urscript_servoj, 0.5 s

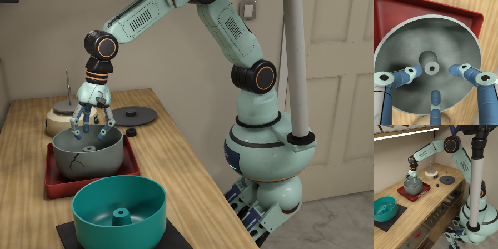R joints -16 21 89 -5 47 41, 544 158 122, 22 5 -97, 90 -39 19, 53, tips 0 -34 146, 30 17 146, -30 17 146. Torso joints 209. Base. Camera 568 1246 585, -26 -89 -38, -96 28 0
servoj([-0.2875, 0.3672, 1.5499, -0.0808, 0.8212, 0.7183])
rq_move(160)
set_thumb([0.000, -0.034, 0.146])
set_index([0.030, 0.017, 0.146])
set_middle([-0.030, 0.017, 0.146])
set_torso([0.209])
set_base([0.000, 0.000, 0.0000])

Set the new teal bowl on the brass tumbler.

servoj([-0.3932, 0.3674, 1.4487, -0.1013, 0.9264, 0.7545])
rq_move(168)
set_thumb([0.000, -0.032, 0.147])
set_index([0.028, 0.016, 0.147])
set_middle([-0.028, 0.016, 0.146])
